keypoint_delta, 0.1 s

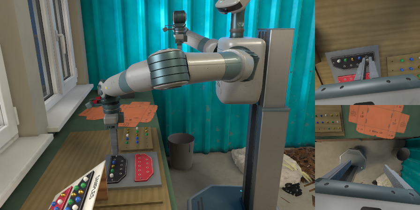R 127 201 1496, 0 100 0, 10 0 99, 128. L -184 468 912, 1 100 0, -7 0 100, 11. Base. Camera 537, -1 29 96, 100 3 0

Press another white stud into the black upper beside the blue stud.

R500500500 L496505495499500488497500510 B500500500
